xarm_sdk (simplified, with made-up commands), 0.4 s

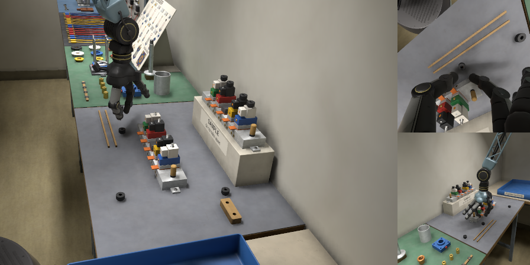R 590 -149 86, 3 2 -100, 86 50 3, 23, tips 0 -24 176, 30 124 157, 0 22 178, -30 124 157. Camera -73 -1199 681, 62 63 -47, 74 -66 9
arm.set_servo_cartesian([590.3, -148.6, 86.1, 178.1, 0.1, 120.1])
arm.set_gripper_position(131)
arm.move_thumb(0.0, -24.5, 176.0)
arm.move_index(30.3, 124.0, 157.3)
arm.move_middle(0.0, 22.2, 178.1)
arm.move_ring(-30.3, 124.4, 157.1)

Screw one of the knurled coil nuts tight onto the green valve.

arm.set_servo_cartesian([590.1, -149.1, 77.7, 178.1, -0.1, 119.8])
arm.set_gripper_position(82)
arm.move_thumb(0.0, -19.5, 176.0)
arm.move_index(30.3, 124.2, 157.2)
arm.move_middle(0.0, 17.2, 178.1)
arm.move_ring(-30.3, 124.4, 157.2)
